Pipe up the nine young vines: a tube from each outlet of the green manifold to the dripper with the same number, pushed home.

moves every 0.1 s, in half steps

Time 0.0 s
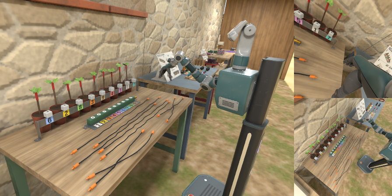C522 R543598622499600500427499569096t515488623i521606624m504606625r487607622l472604602e628599597

R500498498
Rm500498500
Ri498500500m500481499r500489501l500498501
R501498496i496500500m500456485r500458494l502476507
Ri495500500m502444462r502436467l506446496
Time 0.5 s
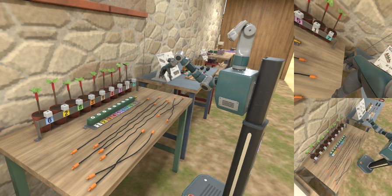C522 R543597622499600500427500569093t515488623i519606624m504586623r487592623l472599605e628599597

Ri496500500m502457456r503447447l507438468
Rm502480467r502475452l504460454
Rl502486464
Rm500498493r500500493
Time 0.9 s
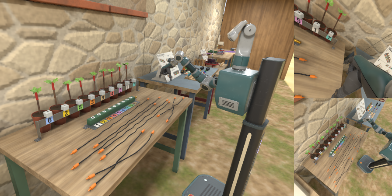C522 R543597622499600500427500569071t515488623i515605624m506543578r490540568l478538565e628599597

Ri500497501m500500495r500500497l501501493
R500488498t500506501i500489501
R500468498t500511501i500484501
R499466496t500512501i500486500l500500499
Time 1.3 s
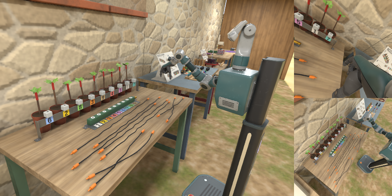C522 R543595622499600500427499569061t515493624i515595625m506544574r490540566l479539560e627597598

R501482496t500513500i500488500
Rt500513500i500487500
R500498498t500513500i500487500
Rt500513500i500488500
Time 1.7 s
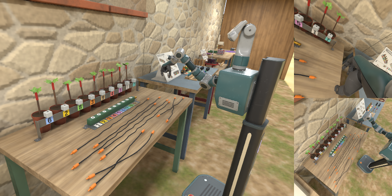C522 R543592622499600500427500569034t515511624i516577625m506544574r490540566l478539559e626596598

Rt500511500i500488500
Rt500510500i500489500
Rt500509500i500496500
R502498498t500509500i500496500
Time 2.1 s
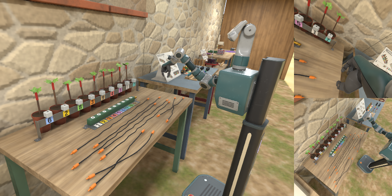C522 R543592622499600500427500569018t515521624i516566625m506543574r490540566l478539559e626596598

R502492498t500506499i500492498e500492500
R502482498t500499500i499500500e500482500
R499470496t500503500i499500500e500470500
R499462496t501514497i502489497m500500499r500500499l501500499e500462500
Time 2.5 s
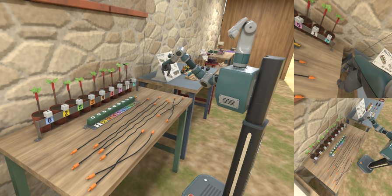C522 R543588622499600500427500569012t515526624i515564625m506544574r490540566l478539559e626593598

R499452496t500501500i500501500m500500501r500500501l501500500e498454500
R502444498t500503500i500498500m500500501r500500501e496450501
R502444498t499495502i498507502m500500501r500500501e496450501
R500450498e498452500
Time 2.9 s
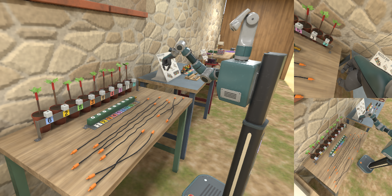C522 R543577622499600500427500569008t515530624i515562625m506544575r490540566l479539559e625583598

R499456496e500454500
R499452496e500454500
R501454496i500501500e500456500
R501454496e500456500
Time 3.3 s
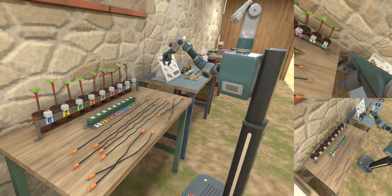C522 R543568622499600500427500569009t515529625i515564625m506544575r490540566l479539559e625573598

R502456498e500456500
R500454498e500454500
R500452498e500454500
R499452496e500454500
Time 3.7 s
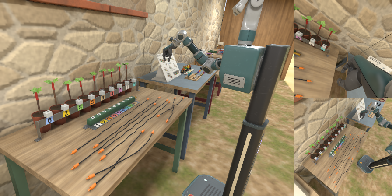C522 R543558622499600500427500569009t515529625i515564625m506544575r490540566l479539559e625564598

R501454496e500454500
R501452496e500454500
R501454496e500456500
R499458496e500458500
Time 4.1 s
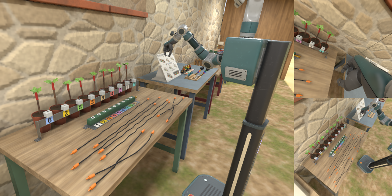C522 R543549622499600500427499569009t515529625i515564625m506544575r490540566l479539559e625554598

R499460496e500458500
R500458498e500456500
R502454498e500454500
R501456496e500456500
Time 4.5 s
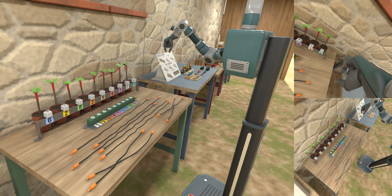C522 R543540622499600500427500569009t515529625i515564625m506544575r490540566l479539559e625545598

R501462496e502462500
R499474496e504470499
R500484498
hold
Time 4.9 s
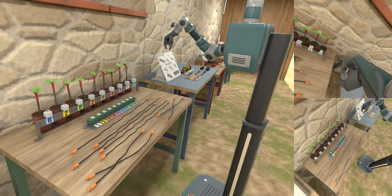C522 R543536622499600500427500569009t515529625i515564625m506544575r490540566l479539559e626539598

hold
hold
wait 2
B500499503
B499498509
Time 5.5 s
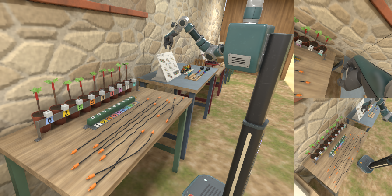C522 R543535622499600500427500569009t515529625i515564625m506544575r490540566l479539559e626539598

B499496517
B499493524
B499491531
R502500498 B498489538
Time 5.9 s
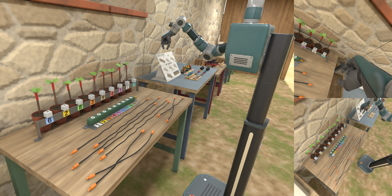C522 R537535618499600500424499565009t515529625i515564625m506544575r490540566l479539559e621539599

B498488544
B497486550
B497485556
B497483562
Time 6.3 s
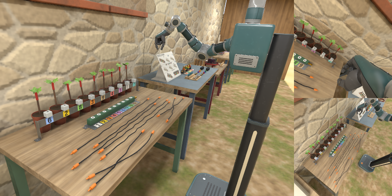C522 R525536607499600500416500554009t515529625i515564625m506544575r490540566l479539559e609539599

B497482567
B497481571
B497480575
B497478579
